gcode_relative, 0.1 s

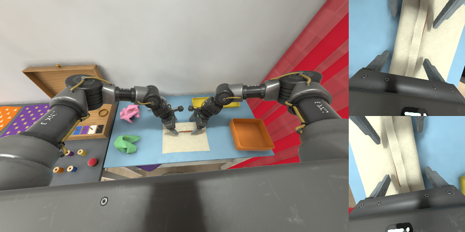R 462 -150 37, 1 38 -93, 100 -3 0, 92. L 465 -45 38, -1 -37 -93, -100 2 1, 92. Base. Head -5 57. Camera 120 -6 688, 54 -5 -84, -9 -100 0

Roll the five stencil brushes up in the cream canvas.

T1 G91 G1 X0.1 Y0.0 Z-4.4
T2 G91 G1 X-0.1 Y0.0 Z-4.8
